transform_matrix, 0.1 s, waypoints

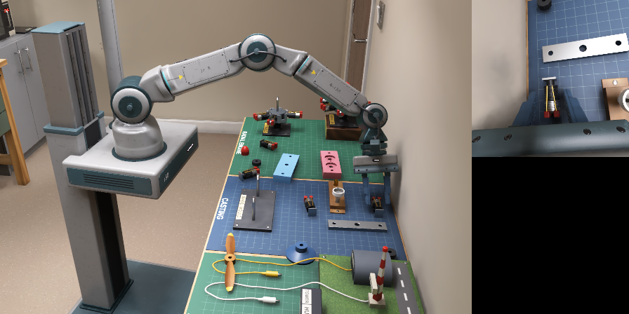R 764 -25 836, 18 -46 -87, -98 -16 -12, 40. Base. Camera 692 -1147 1530, -24 85 -47, 96 27 -1
matrix: 0.082 -0.980 0.180 0.764 -0.873 -0.158 -0.461 -0.025 0.480 -0.119 -0.869 0.836; gripper: 0.040
base: 0.000 0.000 0.000

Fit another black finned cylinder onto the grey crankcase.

matrix: 0.090 -0.979 0.182 0.765 -0.877 -0.165 -0.451 -0.025 0.472 -0.119 -0.874 0.823
base: 0.000 0.000 0.001
